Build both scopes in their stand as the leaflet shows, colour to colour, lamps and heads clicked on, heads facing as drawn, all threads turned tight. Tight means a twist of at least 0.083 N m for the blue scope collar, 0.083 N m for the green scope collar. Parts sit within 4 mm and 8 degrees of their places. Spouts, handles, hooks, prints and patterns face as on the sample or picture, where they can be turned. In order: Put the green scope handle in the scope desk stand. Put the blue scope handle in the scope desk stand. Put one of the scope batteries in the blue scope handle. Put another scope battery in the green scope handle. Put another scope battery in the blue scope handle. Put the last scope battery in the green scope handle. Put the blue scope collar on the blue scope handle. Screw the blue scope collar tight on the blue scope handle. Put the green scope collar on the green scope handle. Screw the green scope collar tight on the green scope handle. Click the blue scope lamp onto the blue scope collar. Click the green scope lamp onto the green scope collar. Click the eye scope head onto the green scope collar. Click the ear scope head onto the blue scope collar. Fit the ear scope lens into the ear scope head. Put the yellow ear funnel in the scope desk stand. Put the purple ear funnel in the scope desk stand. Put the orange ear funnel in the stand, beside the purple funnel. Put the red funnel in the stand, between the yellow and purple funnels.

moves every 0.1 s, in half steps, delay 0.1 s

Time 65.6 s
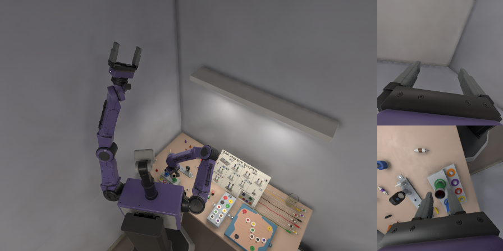C547 R470871459500600500421500439036e531763433 L440604453537412531564548560094e394728413

R548474540
R574488563e554516487
R594504579e561532491
R602514586e558540494
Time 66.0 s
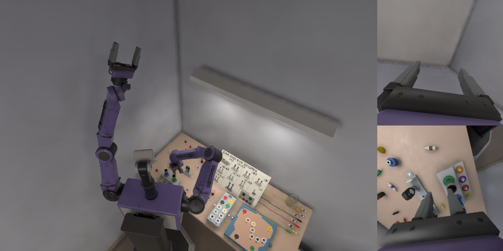C547 R478867466500600500421500439036e536763431 L440604453537412531564548560094e394728413

R605518587e552542495
R605518587e544542497
R605516587e538542498
R605516587e530544502
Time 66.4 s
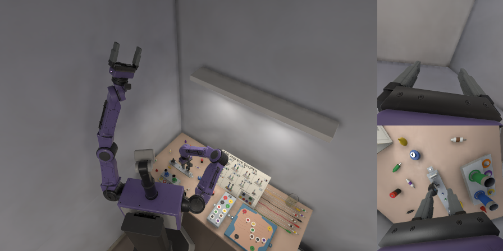C547 R495870480499600500421499439036e545769430 L440604453537412531564548560094e394728412

R606518589e522546504
R606518589e515548508
R606520589e508552511
R601524585e499556516
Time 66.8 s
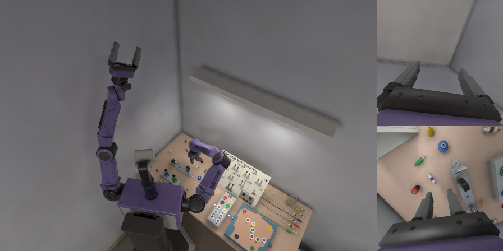C547 R512873495499600499421499439036e549777431 L440604453537412531564548560094e394728412

R586534572e492558520
R568544557e488556520
R542548537e486548516 Le496500505
R519544519e489536513
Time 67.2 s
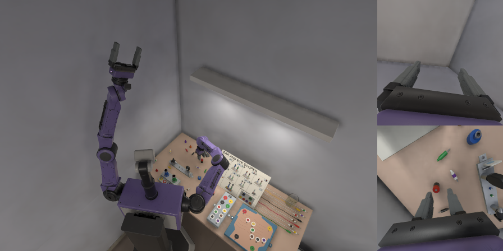C547 R526879506499600499421499439036e549786434 L440604453537412531564548560094e394728412

R504528507e493520508
R499514503e497510504
hold
hold
